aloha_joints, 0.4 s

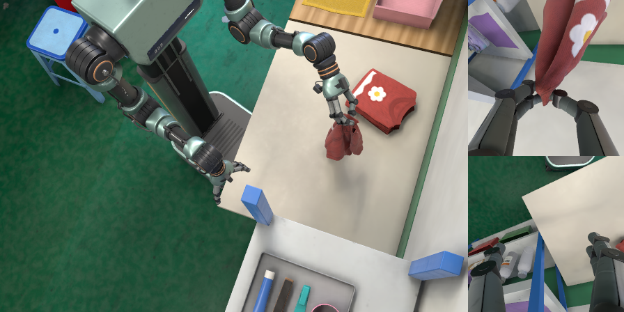R joints 0 -3 108 -3 -97 -91, 451 -225 223, 18 0 -98, 0 100 0, 126, tips 0 -75 146, 12 74 147, -12 74 147. L joints 18 -6 102 17 -69 -87, 662 130 407, 75 -34 -57, 13 92 -38, 0, tips 0 7 143, 12 -7 145, -12 -8 145. Torso joints 938. Base. Camera 875 -342 1695, -31 13 -94, 76 63 -16
[0.307, -0.096, 1.780, 0.290, -1.199, -1.511, 0.00, 0.000, 0.007, 0.143, 0.012, -0.007, 0.145, -0.012, -0.008, 0.145, -0.009, -0.049, 1.889, -0.044, -1.700, -1.585, 1.00, 0.000, -0.075, 0.146, 0.012, 0.074, 0.147, -0.012, 0.074, 0.147, 0.938, 0.000, 0.000, 0.000]

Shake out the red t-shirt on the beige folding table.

[0.315, -0.096, 1.768, 0.299, -1.198, -1.564, 0.00, 0.000, -0.011, 0.132, 0.012, 0.007, 0.138, -0.012, 0.006, 0.138, -0.009, -0.049, 1.890, -0.045, -1.701, -1.585, 1.00, 0.000, -0.075, 0.146, 0.012, 0.074, 0.147, -0.012, 0.074, 0.147, 0.938, 0.000, 0.000, 0.000]
